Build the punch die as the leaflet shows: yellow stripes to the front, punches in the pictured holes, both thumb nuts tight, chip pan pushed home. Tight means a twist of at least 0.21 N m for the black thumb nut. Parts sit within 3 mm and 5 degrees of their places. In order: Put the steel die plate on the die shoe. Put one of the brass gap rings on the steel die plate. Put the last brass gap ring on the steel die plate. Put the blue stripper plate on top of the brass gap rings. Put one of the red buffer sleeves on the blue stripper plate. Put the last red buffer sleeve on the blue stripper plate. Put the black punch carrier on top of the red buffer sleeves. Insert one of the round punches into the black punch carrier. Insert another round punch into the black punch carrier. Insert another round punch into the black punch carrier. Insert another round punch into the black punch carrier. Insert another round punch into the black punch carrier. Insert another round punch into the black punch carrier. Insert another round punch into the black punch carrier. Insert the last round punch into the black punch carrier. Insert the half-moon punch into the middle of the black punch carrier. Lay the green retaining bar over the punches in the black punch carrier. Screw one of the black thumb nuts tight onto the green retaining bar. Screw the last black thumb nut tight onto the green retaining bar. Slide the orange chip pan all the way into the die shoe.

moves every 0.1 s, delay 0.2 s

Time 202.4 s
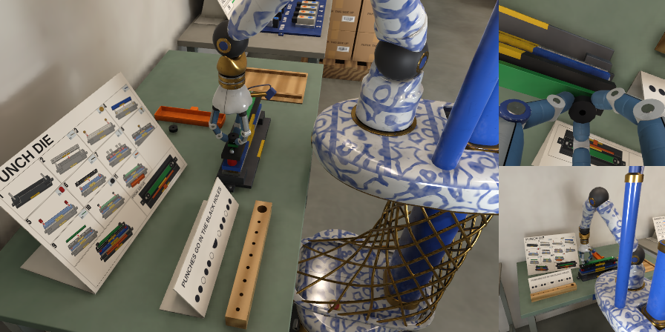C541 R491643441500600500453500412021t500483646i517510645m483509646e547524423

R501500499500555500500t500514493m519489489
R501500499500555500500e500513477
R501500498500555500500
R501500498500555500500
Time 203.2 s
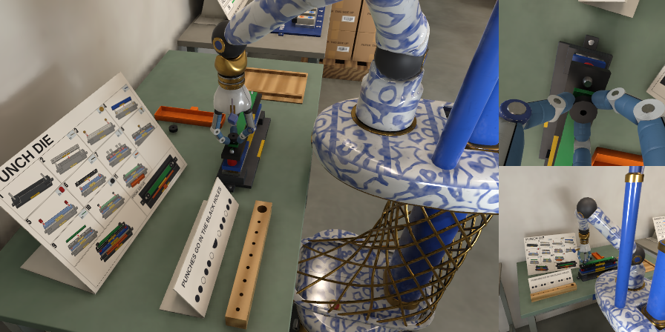C541 R491643441501600500417501556021t500484645i517510645m483510646e547534405

R500500499500555501500
R500500499500555500500e499519483
R500501499500555500500
R500501499500555500500t500513494i482490490m516488490e499520484
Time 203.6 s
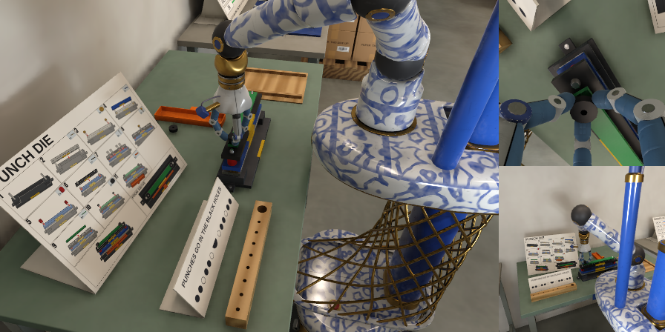C541 R491643441501600499486501599021t500484645i518510646m484510646e547542397

R500500500500555501500
R500500500500555501500e498519488
R500501500500555500500t500512494i483491491m515488491
R500501500500555500500
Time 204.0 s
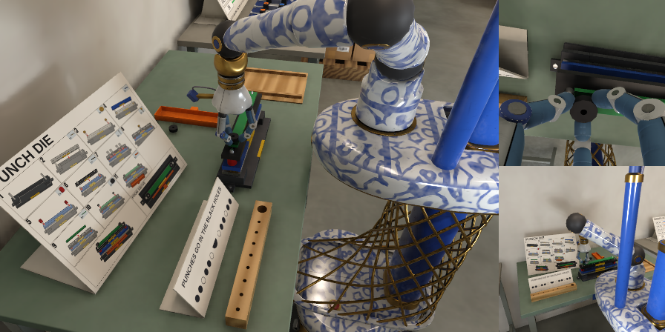C541 R491643441500600499565501576021t500483646i518510646m484510646e547550390

R500500500500555501500i483492491m514489492e499518490
R501501501500553501500
R501501501500542500500
R501500500500530500500e499511496
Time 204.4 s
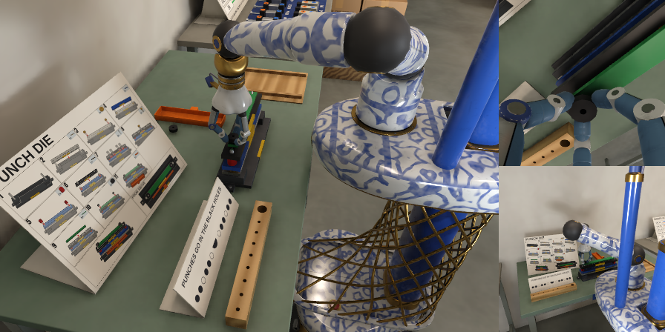C541 R491643441499600499600501503021t500483646i518510646m484510646e546558385

R500500500500516500500
Rt500514493i483491491m516489491
hold
R501500500500500500500
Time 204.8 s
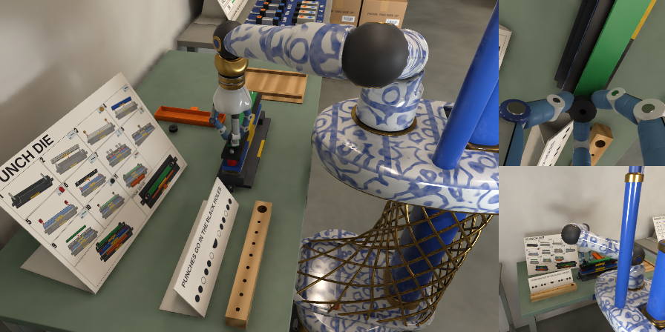C541 R491643441499600499594501466021t500483646i517510645m484509646e546562383

hold
Rt500511495i487493494m512492494
R500501500500496499500t500504498i495498498m504497498
R500500500500489499500t500499500i501500500m499500500
R501500500500471500500t500499500i501501500m499501500
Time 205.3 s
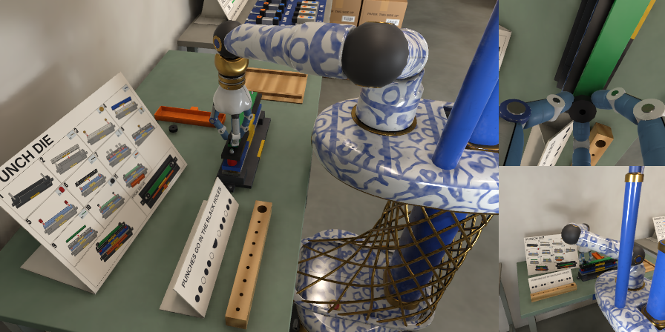C541 R491643441499600499594501467022t500482646i517510646m483509646e546562383

R501499499500453500500t500498500i502501500m499502500e502487506
R501498499500446499500t500498500i502501500m499502500
R500498499500444499500t500495500i504502500m496503500e502483509
R500498500500444500500t500495500
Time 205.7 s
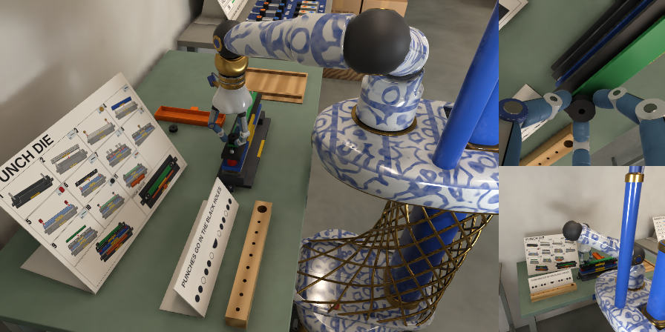C541 R491643441500600499598500518027t500479647i519511646m482510646e546558385

R500498500500444500500i502501501e502481511
R501498500500443500500i501501501m498501501
R501498500501444499500
R500499501501444499500e502482514
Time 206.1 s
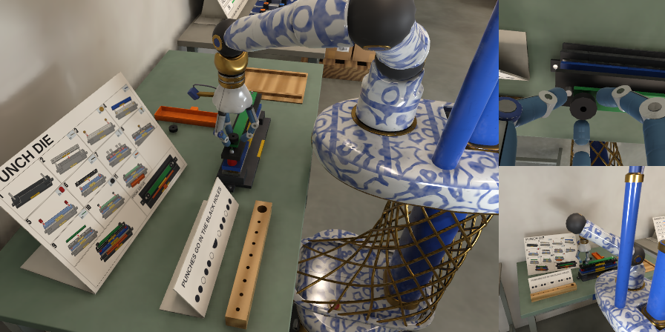C541 R491642441500600499551501586035t500474647i522513646m478512646e547550390

R500499500500443500500e501483515
R500499500499444500500
R500500500500444500500
R500500500500445500500e501484518
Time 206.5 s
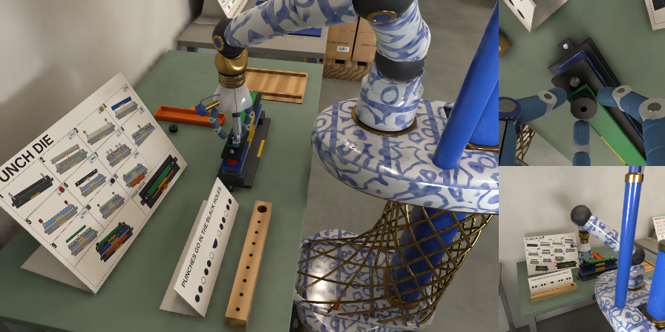C541 R491642441500600499468501595036t500474647i523513647m477513647e548542396

R500499500500444499500
R500499500500443499500
R500500500500444500500e500485520
R500500500500444500500
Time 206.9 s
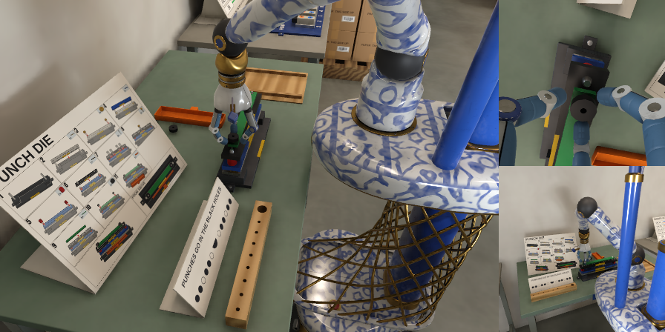C541 R491642441501600499408501538036t500474647i523513647m477513647e548534405

R501500500500445499500
R500500501500445499500e500490520
R500500501500444500500
R500499500500443500500e500491519
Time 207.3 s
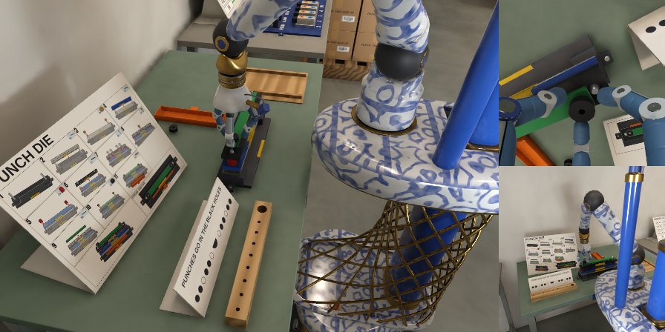C541 R492642441501600499410500456036t500474647i523513647m477513647e548527415

R500499500500444500500
R500500500500445500500
R500500500500445499500e498495516
R500500501500444500500
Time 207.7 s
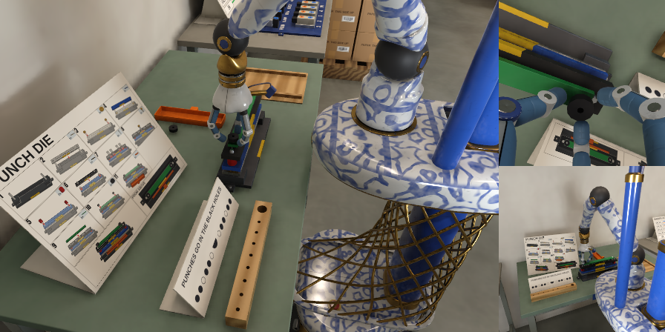C541 R492642441500600499475499403036t500474647i523513647m477513647e547524423

R500500500500446500500
R500500500500456500500e499498510
R500500500500469500500
R500499500500484500500
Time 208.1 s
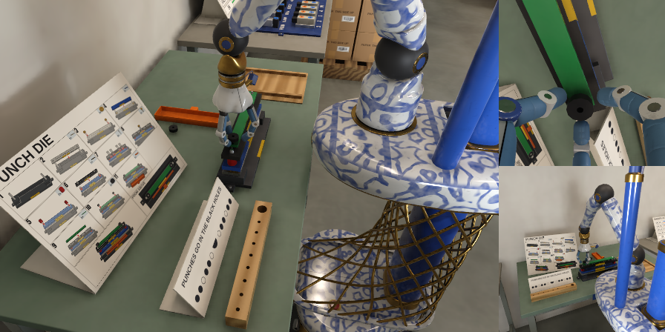C541 R491642441500600500554499416036t500474647i523513647m477513647e547521431

hold
R500500500
hold
hold
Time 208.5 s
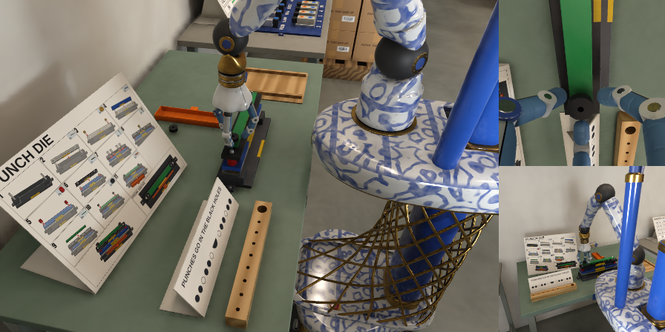C541 R491642441500600499571499429036t500474647i523513647m477513647e547521433

hold
R500501500t500505500i496497500m505498500
R500502499
Rt500505500i495497500m505497500
R500500500500502500500t500505500i495497500m504497500
